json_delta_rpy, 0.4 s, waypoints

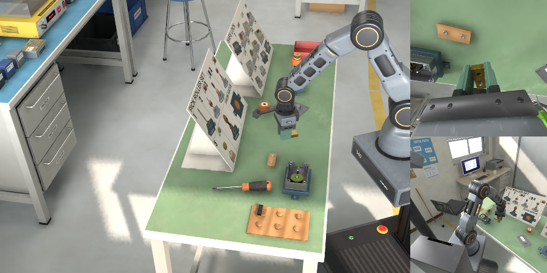R 408 -192 909, -1 0 -100, -9 -100 0, 24. Base. Camera 1055 1266 2142, -19 -77 -61, -96 28 -5

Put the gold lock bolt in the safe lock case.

{"arm": {"position": {"x": 7.7, "y": 96.4, "z": 0.6}, "rotation": {"roll": 0.6, "pitch": 0.0, "yaw": 41.3}, "grip": 0.15}, "base": {"forward": 0.2, "left": 0.0, "turn_left": 0.0}}
